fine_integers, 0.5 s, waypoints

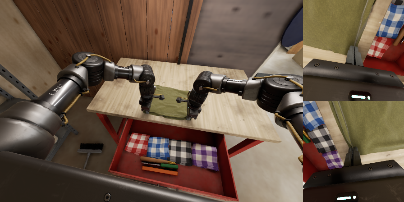R 542 -142 836, 0 0 -100, 100 1 0, 3. L 541 118 837, 0 0 -100, -100 0 0, 2. Base. Camera 126 14 1459, 63 12 -77, 18 -98 0
54159,-14223,83583,22120,22287,-82,265,54072,11825,83690,-22236,22158,26,180,0,0,0

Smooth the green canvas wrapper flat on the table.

53783,-14226,83140,22121,22285,-86,1365,53628,11835,83258,-22239,22162,38,1380,12,0,1
